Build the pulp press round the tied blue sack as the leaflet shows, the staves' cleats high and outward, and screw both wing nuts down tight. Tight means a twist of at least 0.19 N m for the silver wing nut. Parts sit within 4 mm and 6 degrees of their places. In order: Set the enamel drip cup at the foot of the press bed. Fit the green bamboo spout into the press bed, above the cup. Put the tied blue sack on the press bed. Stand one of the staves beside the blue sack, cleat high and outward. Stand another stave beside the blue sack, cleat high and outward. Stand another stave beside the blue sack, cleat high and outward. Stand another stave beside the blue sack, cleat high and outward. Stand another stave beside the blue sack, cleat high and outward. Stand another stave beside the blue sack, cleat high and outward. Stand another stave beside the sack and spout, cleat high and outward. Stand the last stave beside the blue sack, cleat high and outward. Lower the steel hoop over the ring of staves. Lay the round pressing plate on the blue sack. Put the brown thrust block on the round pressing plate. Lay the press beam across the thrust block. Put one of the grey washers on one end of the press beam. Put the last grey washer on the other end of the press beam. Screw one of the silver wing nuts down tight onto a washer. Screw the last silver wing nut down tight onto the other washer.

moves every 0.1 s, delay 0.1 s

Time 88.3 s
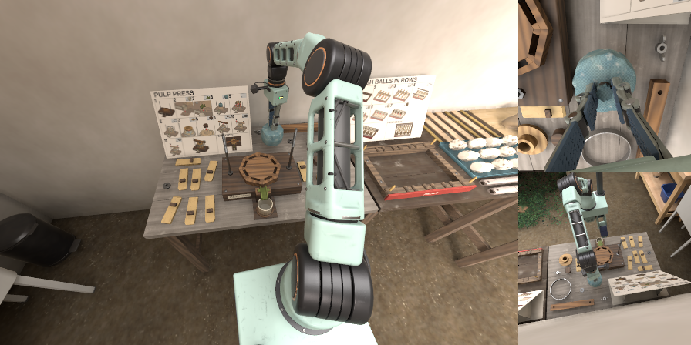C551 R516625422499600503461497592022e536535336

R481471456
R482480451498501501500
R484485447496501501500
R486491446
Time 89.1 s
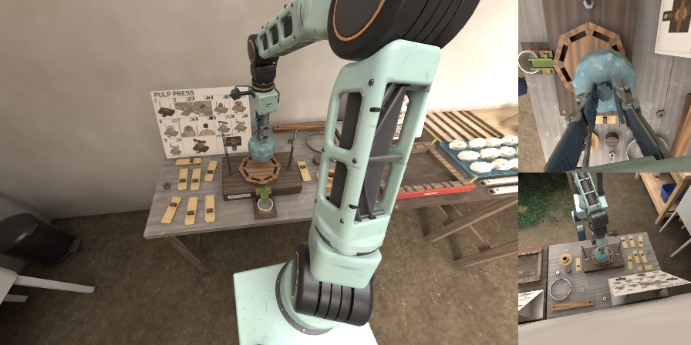C551 R503612382499600501462499593022e533508306

R499514489
R499510496
R500506499
R500502500
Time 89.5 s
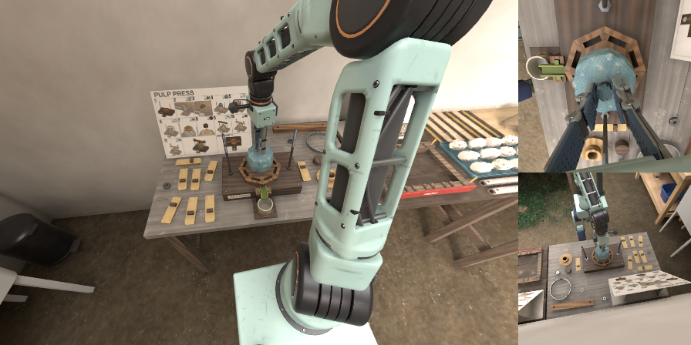C551 R502618376499600500462500593022e533507304

hold
R500498500
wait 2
R500499500
R500500500500499499500
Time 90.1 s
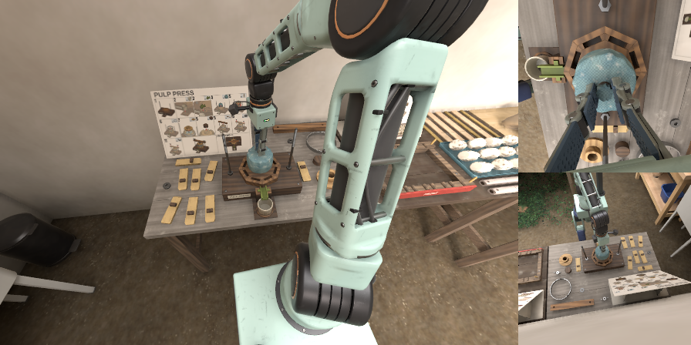C551 R502619376499600500462500593022e533508304

R501501500
R501502500
R501503500
R500503500
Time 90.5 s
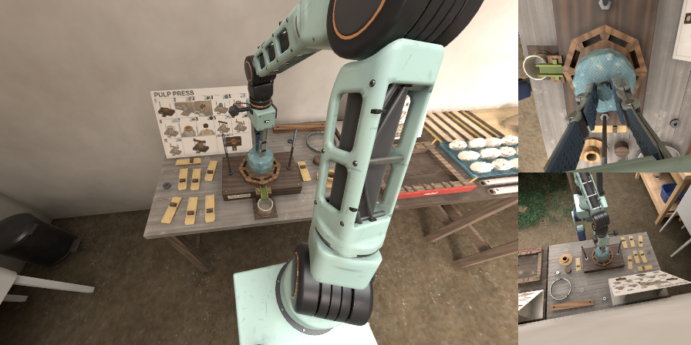C551 R503621376500600500462500592022e533508305

R499503500
R500501500
R500499500
hold
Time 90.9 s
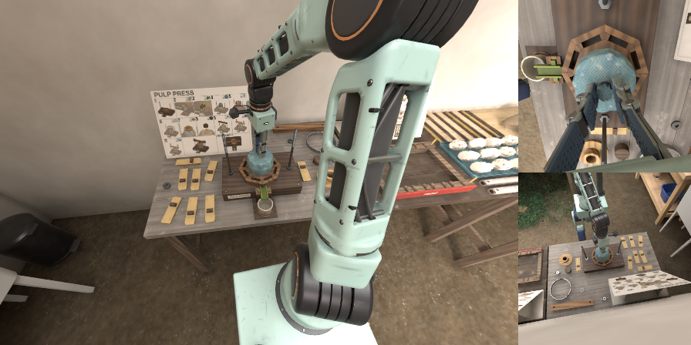C551 R503622376500600500462500592022e533509306

hold
R500500500500500500515
R500500499500500500513
hold
hold
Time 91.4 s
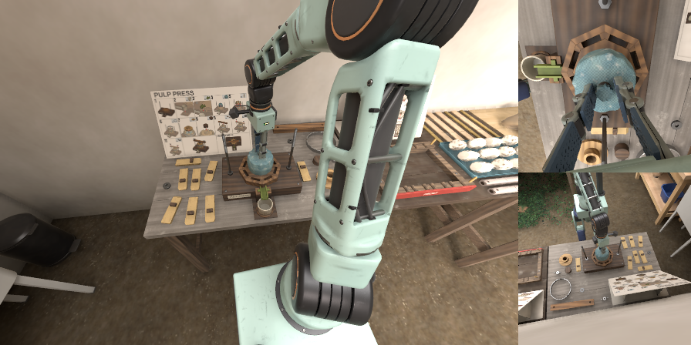C551 R502622377500600500462500592029e533509306

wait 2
R500499500
R500495500
R499489500500501500500
R498482498500502500500
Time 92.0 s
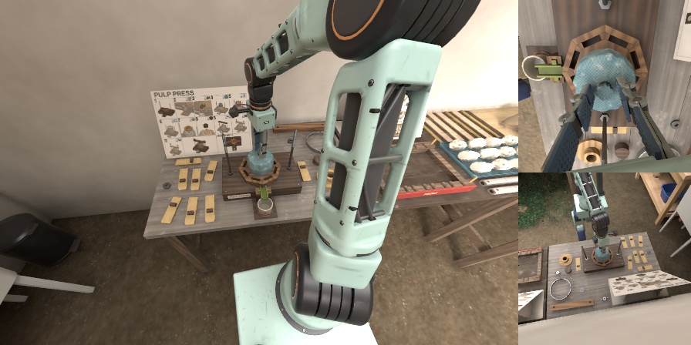C551 R502621376500600500462500592035e533508306

R493479493499505499510
R487478486499510499500
R478483478498516499500
R470492469497522498500
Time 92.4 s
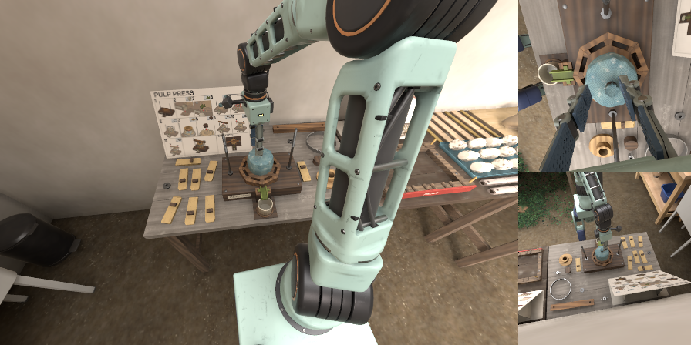C551 R498612372501600499473501596046e531506300

R465501465496526496500
R462508463495529495500
R462512463494531494500
R462515466493532492500
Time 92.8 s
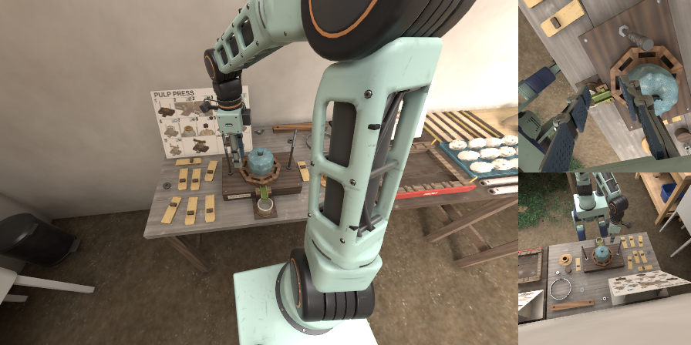C551 R483613357506600492513507599045e524504297

R462516472491533490500
R461517479489534490500
R460518487488534490500
R457519494488533491500
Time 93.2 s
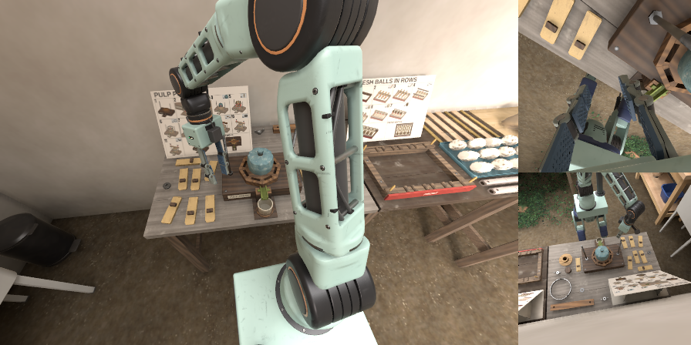C551 R468619346512597477555513582045e514510307

R453522499487533491500
R452523502488531492500
R451524504488529492500
R451526506488528493500
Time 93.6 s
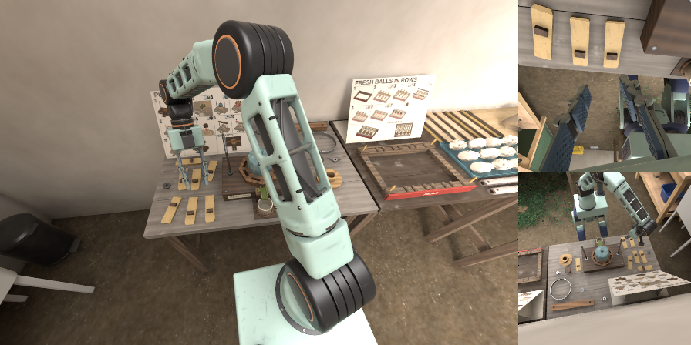C551 R445629345507587452591514539045e499527323

R452529507488526493500
R455530507488523493500
R461530505490520494500
R470529505492515495500
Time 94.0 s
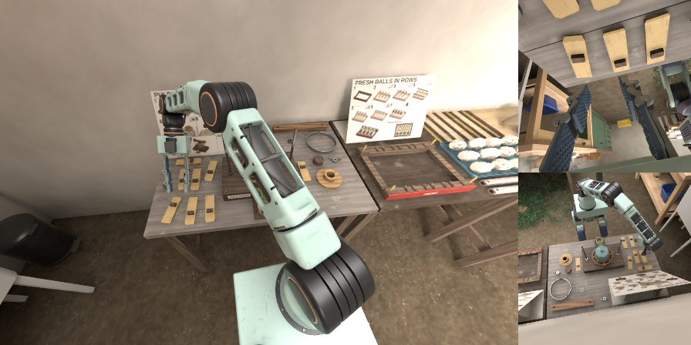C551 R426641347497576435600505502045e486551334

R480523504495510497500
R488517503498506499500
R495509502499503500500
hold
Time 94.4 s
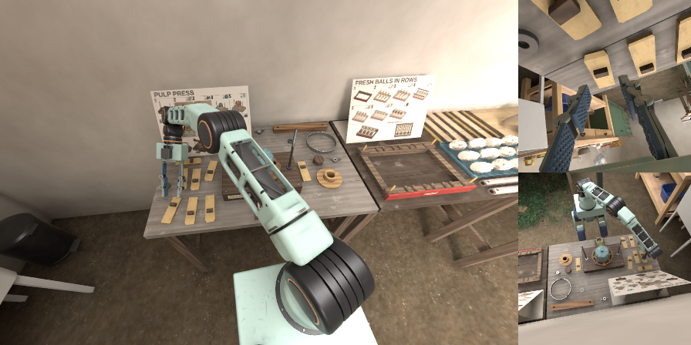C551 R418650348492572431599500489045e480569337

hold
R500499500
hold
R500501500
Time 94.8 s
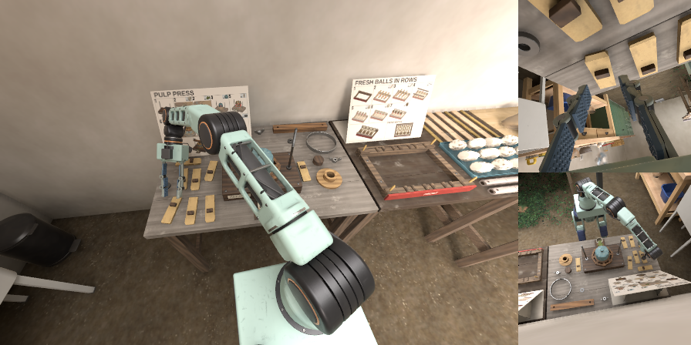C551 R418651349492572431599500488045e480570337

R500504501
R500508501
R499513501501501501500
R499516501
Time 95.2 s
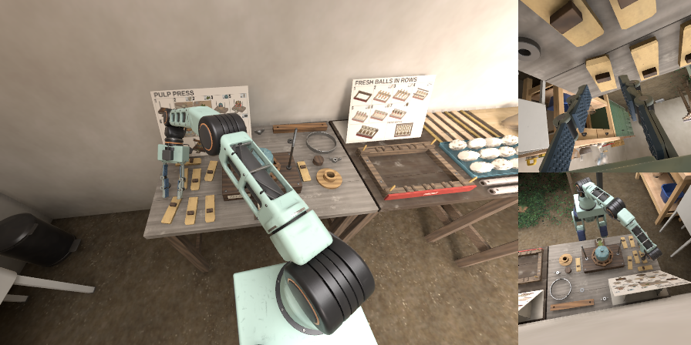C551 R418653349491572431599500488045e480571337

R500516500
R500513500
R500508500
R500504500
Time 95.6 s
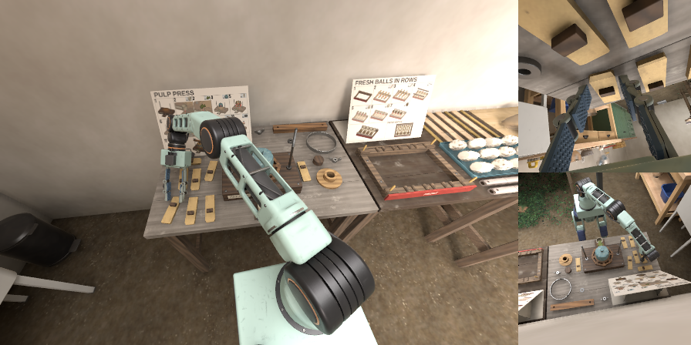C551 R418659349490572431599501487045e480575338

R500502500
hold
R500500500500500500481
hold
hold
